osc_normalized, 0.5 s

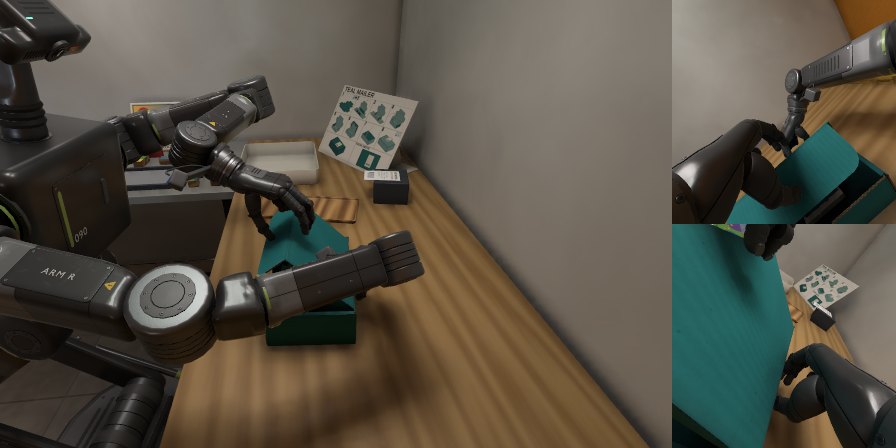R 615 -26 52, -14 17 -98, -1 99 17, 20, tips 15 29 124, 23 64 125, 6 65 125, -10 40 66, -21 39 59. L 478 -23 188, 35 -6 -93, -92 16 -36, 60, tips 14 -9 124, 23 -84 125, 6 -84 126, -10 -40 66, -22 -39 60. Base. Camera 573 -594 539, -1 86 -51, 100 0 -1

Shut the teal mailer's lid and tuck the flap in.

[0.000, 0.000, 0.000, 0.000, 0.000, 0.000, 0.58, 0.000, 0.000, 0.000, 0.000, 0.000, 0.000, 0.000, 0.000, 0.000, 0.000, 0.000, 0.000, 0.000, 0.000, 0.000, 0.061, 0.006, -0.249, -0.021, -0.148, -0.003, -0.23, 0.007, -0.003, 0.006, 0.000, 0.000, 0.000, 0.000, 0.000, 0.000, 0.000, 0.000, 0.000, 0.000, 0.000, 0.000, 0.000, 0.000, 0.000]
